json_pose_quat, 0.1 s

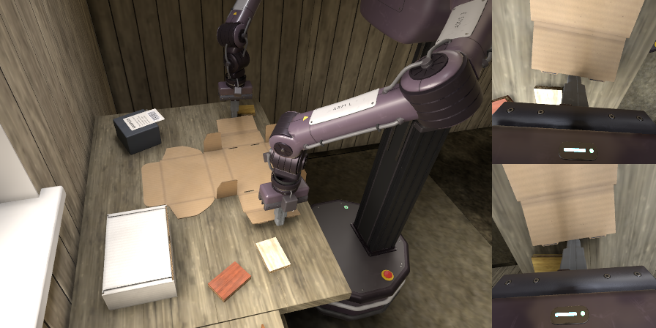R 450 -249 835, 4 -3 -100, 100 -6 4, 0. L 446 248 836, 4 2 -100, -100 -8 -4, 0. Base. Camera 686 805 1565, -19 -72 -67, -97 25 1
{"right": {"position": [0.450, -0.249, 0.835], "rotation": [0.023, 0.728, 0.685, 0.005], "gripper": 0.000}, "left": {"position": [0.446, 0.248, 0.836], "rotation": [0.023, -0.733, 0.679, -0.007], "gripper": 0.000}, "base": [0.000, 0.000, 0.000]}

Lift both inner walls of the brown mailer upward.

{"right": {"position": [0.452, -0.233, 0.855], "rotation": [-0.001, 0.711, 0.703, 0.000]}, "left": {"position": [0.448, 0.232, 0.856], "rotation": [0.001, -0.715, 0.699, -0.002], "gripper": 0.001}}
